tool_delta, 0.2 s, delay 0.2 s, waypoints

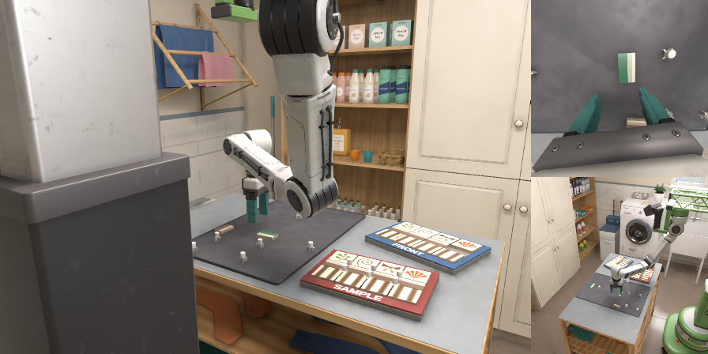R -29 409 1156, 1 100 0, -43 0 -90, 67. Base. Camera 472, 0 24 97, 100 2 0

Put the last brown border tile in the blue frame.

R404523503500500527500 B500500500
